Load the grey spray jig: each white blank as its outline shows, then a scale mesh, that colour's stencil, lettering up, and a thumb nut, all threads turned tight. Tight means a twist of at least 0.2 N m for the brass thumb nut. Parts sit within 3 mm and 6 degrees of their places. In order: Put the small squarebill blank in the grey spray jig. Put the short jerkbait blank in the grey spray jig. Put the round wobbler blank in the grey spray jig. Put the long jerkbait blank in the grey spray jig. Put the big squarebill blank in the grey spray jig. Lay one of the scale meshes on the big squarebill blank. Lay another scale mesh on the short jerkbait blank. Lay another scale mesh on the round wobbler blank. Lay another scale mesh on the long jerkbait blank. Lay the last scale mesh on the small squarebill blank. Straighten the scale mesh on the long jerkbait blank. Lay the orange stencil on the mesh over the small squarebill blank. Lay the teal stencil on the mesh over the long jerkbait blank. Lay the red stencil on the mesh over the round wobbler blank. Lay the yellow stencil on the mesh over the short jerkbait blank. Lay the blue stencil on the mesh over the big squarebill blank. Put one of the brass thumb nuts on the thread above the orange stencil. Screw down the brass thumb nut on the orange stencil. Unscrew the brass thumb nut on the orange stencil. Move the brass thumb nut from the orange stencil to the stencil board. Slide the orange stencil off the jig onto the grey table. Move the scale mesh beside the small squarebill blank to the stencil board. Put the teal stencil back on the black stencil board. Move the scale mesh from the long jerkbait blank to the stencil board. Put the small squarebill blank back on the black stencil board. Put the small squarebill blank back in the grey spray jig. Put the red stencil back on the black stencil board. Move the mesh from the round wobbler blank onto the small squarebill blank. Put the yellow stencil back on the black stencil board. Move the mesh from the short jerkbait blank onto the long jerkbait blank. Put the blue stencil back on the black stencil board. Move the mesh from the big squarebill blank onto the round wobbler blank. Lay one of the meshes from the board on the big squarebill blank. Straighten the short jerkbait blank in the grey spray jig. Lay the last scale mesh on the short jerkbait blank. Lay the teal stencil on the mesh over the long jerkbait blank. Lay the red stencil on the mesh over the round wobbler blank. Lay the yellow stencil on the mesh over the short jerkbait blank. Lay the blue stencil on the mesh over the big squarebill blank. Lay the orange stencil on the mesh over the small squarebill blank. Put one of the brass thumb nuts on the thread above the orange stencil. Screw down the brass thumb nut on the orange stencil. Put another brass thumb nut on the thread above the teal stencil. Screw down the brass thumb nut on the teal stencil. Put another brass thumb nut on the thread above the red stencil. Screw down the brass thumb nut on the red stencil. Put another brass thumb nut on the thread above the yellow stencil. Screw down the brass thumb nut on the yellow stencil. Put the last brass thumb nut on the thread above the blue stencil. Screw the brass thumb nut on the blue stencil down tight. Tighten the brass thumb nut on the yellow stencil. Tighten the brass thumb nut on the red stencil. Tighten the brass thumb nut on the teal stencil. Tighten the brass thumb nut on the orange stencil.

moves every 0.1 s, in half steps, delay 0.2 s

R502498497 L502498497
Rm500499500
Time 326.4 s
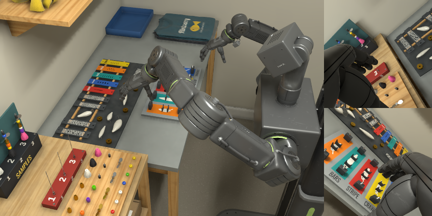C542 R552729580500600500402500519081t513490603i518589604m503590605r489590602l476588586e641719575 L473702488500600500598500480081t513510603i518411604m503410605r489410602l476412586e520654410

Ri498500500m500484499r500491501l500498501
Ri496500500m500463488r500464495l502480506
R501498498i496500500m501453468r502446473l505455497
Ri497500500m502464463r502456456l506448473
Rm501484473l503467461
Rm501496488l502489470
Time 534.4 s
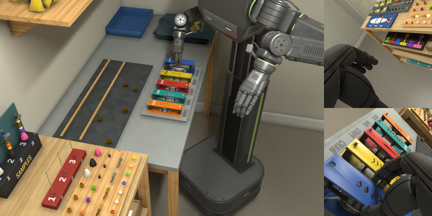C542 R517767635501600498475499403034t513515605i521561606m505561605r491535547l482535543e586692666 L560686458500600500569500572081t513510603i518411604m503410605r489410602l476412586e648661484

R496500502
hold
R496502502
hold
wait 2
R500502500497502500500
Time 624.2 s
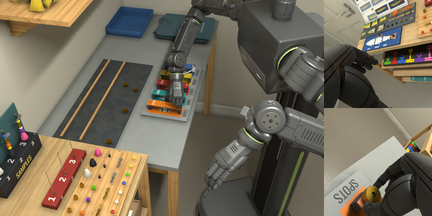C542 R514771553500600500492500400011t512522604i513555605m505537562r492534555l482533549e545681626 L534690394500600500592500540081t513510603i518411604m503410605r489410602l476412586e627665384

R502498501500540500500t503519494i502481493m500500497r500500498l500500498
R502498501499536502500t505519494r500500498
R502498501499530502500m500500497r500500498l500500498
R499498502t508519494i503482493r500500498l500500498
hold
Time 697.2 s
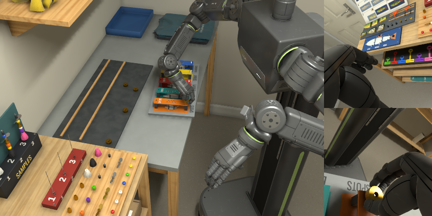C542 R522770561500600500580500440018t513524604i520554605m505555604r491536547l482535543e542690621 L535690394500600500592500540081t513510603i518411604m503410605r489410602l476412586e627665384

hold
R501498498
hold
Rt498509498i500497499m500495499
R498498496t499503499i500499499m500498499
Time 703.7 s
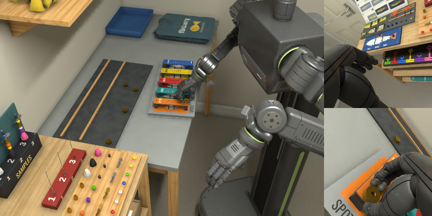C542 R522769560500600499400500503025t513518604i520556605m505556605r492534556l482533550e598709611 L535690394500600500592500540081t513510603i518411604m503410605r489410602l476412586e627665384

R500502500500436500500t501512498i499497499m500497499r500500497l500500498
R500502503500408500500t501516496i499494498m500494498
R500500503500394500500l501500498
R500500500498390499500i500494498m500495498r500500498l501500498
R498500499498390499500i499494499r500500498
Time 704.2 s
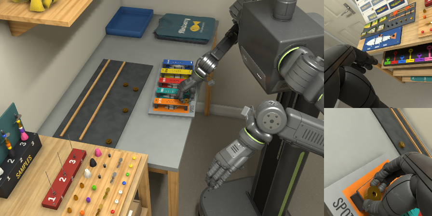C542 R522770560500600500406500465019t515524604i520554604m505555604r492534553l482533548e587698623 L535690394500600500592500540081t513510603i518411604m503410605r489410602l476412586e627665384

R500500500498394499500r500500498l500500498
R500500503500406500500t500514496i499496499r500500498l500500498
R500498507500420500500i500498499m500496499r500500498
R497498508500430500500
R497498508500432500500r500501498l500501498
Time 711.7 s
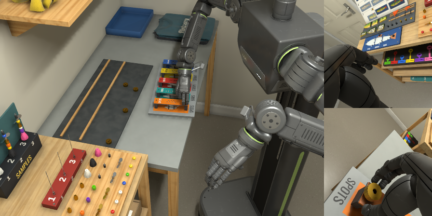C542 R522770561500600501474501403033t513516604i520562605m505562605r492534553l482533547e551675630 L534690394500600500592500540081t513510603i518411604m503410605r489410602l476412586e627665384

R501498498497574500500l500500501
R498500499499594502500l500500502e618574495
R498500503500618503500t500503500i500498500m500498500
R497498510503636502500t500504500i500496500m500496500
R501498513504640501500t500504500e690648389
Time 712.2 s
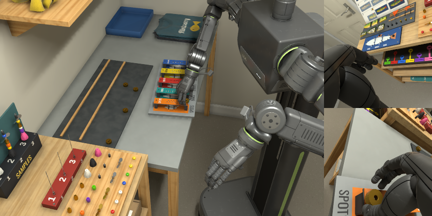C542 R522770558501600499424500435033t513517604i520562605m505562605r492534555l482533550e570686630 L534690394500600500592500540081t513510603i518411604m503410605r489410602l476412586e627665384

R503498510503628500500t500504500i500496500m500496500e652634371
R503500502501598498500t500499500i500496500m500496500
R501500498500540500500i500496500
R500502497500484500500t500501500i500501500m500501500
R500502500500436500500t500507499i499499500m500499500r500500499l500500499
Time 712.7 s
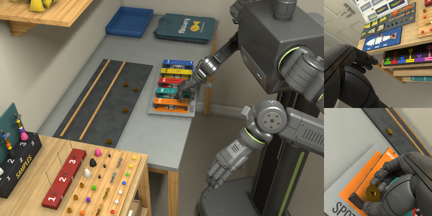C542 R522769560500600499400500509024t513519604i520556605m505556605r492534555l482533550e599710610 L535690394500600500592500540081t513510603i518411604m503410605r489410602l476412586e627665384

R500502503500408500500t501512498i499497499m500497499r500500497l501500498
R502500501500394500500t501515496i499494498m500494498e367382603
R500500500500390500500l501500498
R500500497498392499500t500513496i499493498m500494498r500500498l501500498
R501500498498394499500r500500498
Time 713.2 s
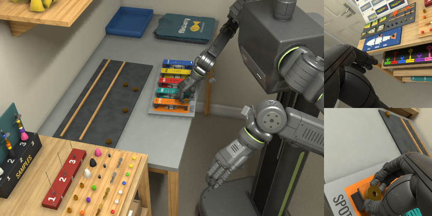C542 R522770560500600500414500450019t513523604i519555604m505554604r492534553l483533548e578692627 L535690394500600500592500540081t513510603i518411604m503410605r489410602l476412586e627665384

R500498503498408499500i500495499r500500498l500500498
R501498506500422500500t503515496i500497500m500496499r500500498l500500498
R500498507500432500500
R499498504500432500500t502515496r500500498l500501498
R500498503500428500500
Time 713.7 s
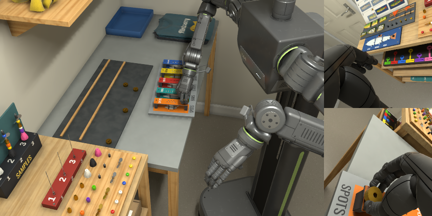C542 R522770560500600500463500407019t514523604i520554605m505554604r492534550l483533545e553675630 L534690394500600500592500540081t513510603i518411604m503410605r489410602l476412586e627665384

R500498500497420500500t499512497i499493498r499501498
R501498498496408499500
R501498498496398499500
R501498498498392499500
R501498498498392499500
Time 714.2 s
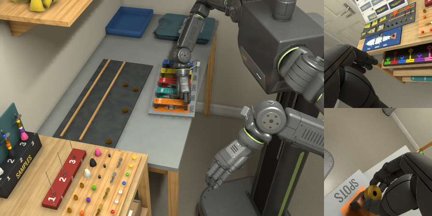C542 R522770560500600500523500403018t515524604i520555605m505555605r491534548l482534544e548679628 L535690394500600500592500540081t513510603i518411604m503410605r489410602l476412586e627665384

R501498498500402500500t498512497m500494498r500501499l500501499
R501498498500418500500
R501498498500446500500
hold
hold
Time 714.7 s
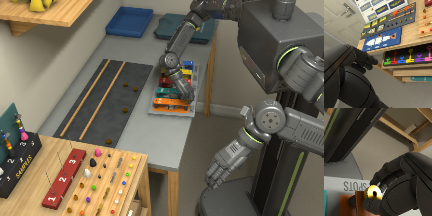C542 R522769560500600499578499437018t515524604i520555605m504554605r492535547l482535543e542688621 L534690394500600500592500540081t513510603i518411604m503410605r489410602l476412586e627665384

hold
Rt497512496r500501500
hold
R503498500501498498500t498507498i499496499m500497499
Rt500501500i500499500m500499500r500499500
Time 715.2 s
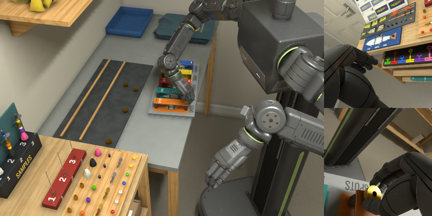C542 R522769560500600499580499440018t514524604i520555605m504554605r492536547l482535543e541689621 L535690394500600500592500540081t513510603i518411604m503410605r489410602l476412586e627665384

R501500498503512500500t501499500i500501500m500501500
R501500498502540501500t500499500i500502500m500502500
R502500501499576502500t500498500i500503500m500503500
R503500502499608502500t500498500i500503500m500503500
R502498504500622500500t499495500i500505500m500506500r500500501l500499502
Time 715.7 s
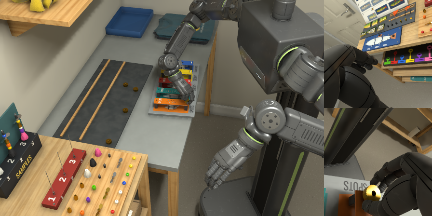C542 R522770560500600500567500426023t515521605i520557605m504556605r492535547l482535543e544687623 L534690394500600500592500540081t513510603i518411604m503410605r489410602l476412586e627665384

R502498504500618500500t499495500r500499505l500499504
R502500504500610500500t498497500m501504500r500499504
R502500501499598502500
R502498497497584500500r500500502l501499503
R504496495496572502500e530496510
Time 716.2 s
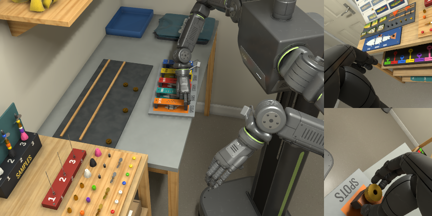C542 R521770561501600502490502401034t513516605i520562605m505562605r492534551l482534546e550676629 L535690394500600500592500540081t513510603i518411604m503410605r489410602l476412586e627665384

R504496495494566501500r500500502
R502496497497568500500r500500502l500500502
R500498497499586502500e599560501
R497498500500608503500t500501500i500499500m500499500r500500502
R497498508500630503500t500505500i500495500m500495500
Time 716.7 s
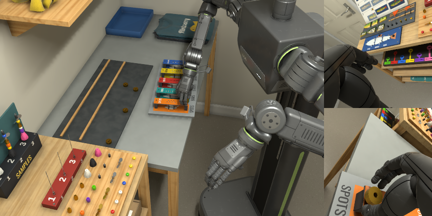C542 R522770559502600499441500419034t513516605i520562605m505562605r492534554l482533550e560680631 L535690394500600500592500540081t513510603i518411604m503410605r489410602l476412586e627665384

R498498513503642502500
R502498511503634500500t500505500i500495500m500495500
R504498505503614500500t500499500i500495500m500495500
R503500500503564500500t500503500i500499500m500499500
R501502498500506500500t500508498i499497499m500497499r500500499l500500499e504508491
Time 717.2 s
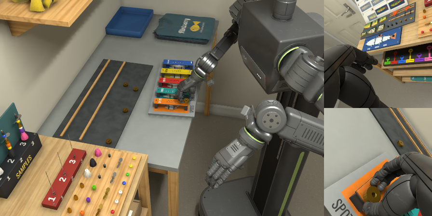C542 R522769560500600499400500499023t513520605i520556605m505556605r492534555l482533550e596707614 L535690394500600500592500540081t513510603i518411604m503410605r489410602l476412586e627665384

R498502499500452500500t501515496i499494498m500495498r500500497l501500498e452452562
R499502502500418500500t501515496i499493498m500494498
R499500502500398500500l501500498
R500500500500392500500t501514496r500500498l500500498
R501500498498390499500r500500498l500500498
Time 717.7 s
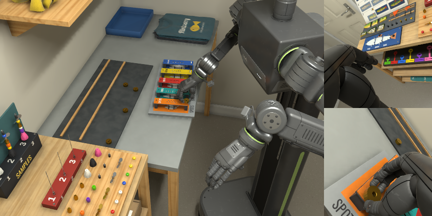C542 R522769560500600500404500471018t513523604i520554605m505554604r492534553l483533548e587699622 L535690394500600500592500540081t513510603i518411604m503410605r489410602l476412586e627665384

R501500498498392499500r500500498l500500498
R502500501500402497500r500500498l500500498
R500498503500416500500
R501498506500428500500t503515496r500500498l500501498
R499498504500432500500
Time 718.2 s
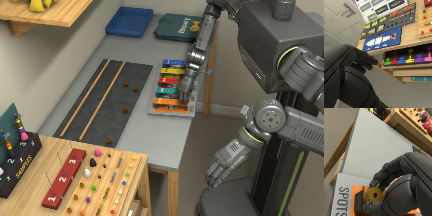C542 R522770559501600500451500413019t512522604i520553605m505554604r492534550l482533545e557678631 L534690394500600500592500540081t513510603i518411604m503410605r489410602l476412586e627665384

R499500504500430500500
R500500503497424500500r500501499l500501499
R501498498496414499500
R501498498496402499500
R501498498498394499500
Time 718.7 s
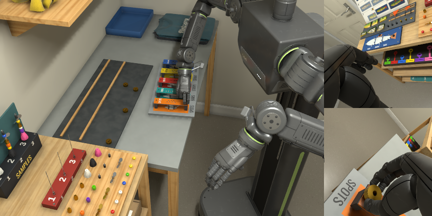C542 R522770560500600501502501400018t514524604i520555605m505555605r492534548l482534543e550677629 L535690394500600500592500540081t513510603i518411604m503410605r489410602l476412586e627665384

R501498498498390499500t500512497i499492498m499493498r499501499
R501498498498396499500
R501498498500410500500
R501498498500434500500
hold
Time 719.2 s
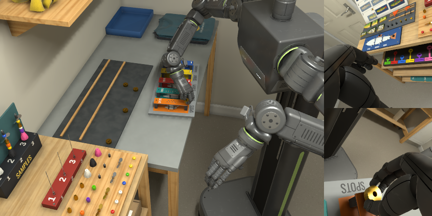C542 R522769560500600499570499428018t513523604i520555605m505554605r491535547l482535543e544687623 L534690394500600500592500540081t513510603i518411604m503410605r489410602l476412586e627665384

R502498501500484500500
hold
hold
Rt500514496m501495498r500501500
hold
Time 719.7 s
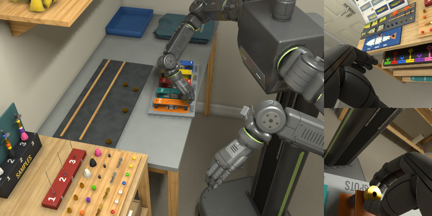C542 R522769560500600499581499441018t513523604i520554605m504554605r491535547l482535543e542690621 L535690394500600500592500540081t513510603i518411604m503410605r489410602l476412586e627665384

hold
R503500500
hold
hold
R503500500501500498500t500507498i499497499m500497499
R503500500503504500500t500501500i500501500m500500501
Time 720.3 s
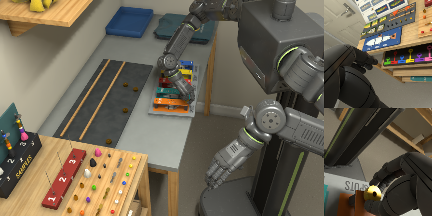C542 R522769560500600499581499441018t512523604i520554605m506554605r491536547l482535543e542690621 L535690394500600500592500540081t513510603i518411604m503410605r489410602l476412586e627665384

R502500501501520498500t500499500m500501500
R502500501500542500500t500499500i500502500m500502500
R503500502499568502500t500498500i500502500m500502499
R503500502499588502500t500498500i500503500m500503500
R503500502500600500500t500494500i500505500m500506500r500498502l500500501
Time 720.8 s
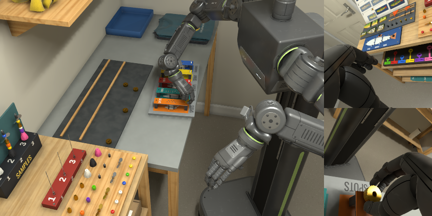C542 R522769560501600500571500429022t512521604i520556605m506556605r491536547l482535543e544687623 L534690394500600500592500540081t513510603i518411604m503410605r489410602l476412586e627665384

R502498501500602500500t500496500i500505500r500498503l500498504
R500498500500590500500r500498504
R500498500499574502500r500499505l500499502
R502498501497548500500l501500501
Rr500501503l501500501
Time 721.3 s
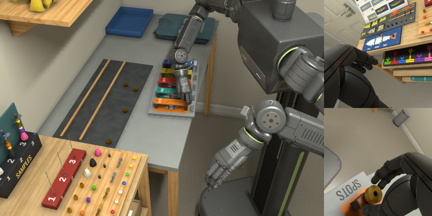C542 R522770560501600501510501400033t512517604i520562605m506562605r492534551l482533547e550678629 L535690394500600500592500540081t513510603i518411604m503410605r489410602l476412586e627665384

Rt501500500r500500502
Rl500500501
Rr500500501l500500501
Rl500500501
Rt500505500i500496500m500495500l500500502
R501500498
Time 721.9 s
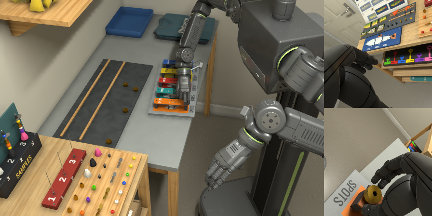C542 R522769560501600499494499400033t513516604i520562605m506562605r492534555l482533548e550676629 L534690394500600500592500540081t513510603i518411604m503410605r489410602l476412586e627665384

R501500498501500498500t500505500i500496500m500495500
Rt500504500i500496500m500495500
R500498500t500504500i500496500m500495500
Rt500499500i500496500m500495500
R502498501500492503500i500496500m500501500
